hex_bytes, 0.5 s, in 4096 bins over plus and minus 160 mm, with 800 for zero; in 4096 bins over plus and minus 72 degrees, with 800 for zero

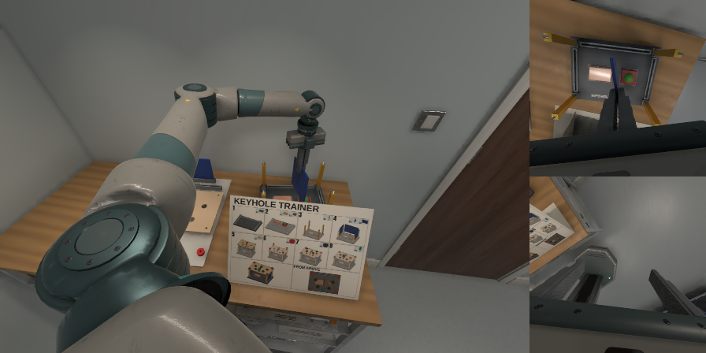R 461 221 21, 0 100 0, 68 0 -74, 128. L 141 514 630, 0 100 0, 97 0 25, 4. Base. Head 47 41. Camera 722, 0 66 75, 100 0 0

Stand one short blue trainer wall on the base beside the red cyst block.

80080A80280080080000072DC3095F7FE7F892BFF8800800800800800
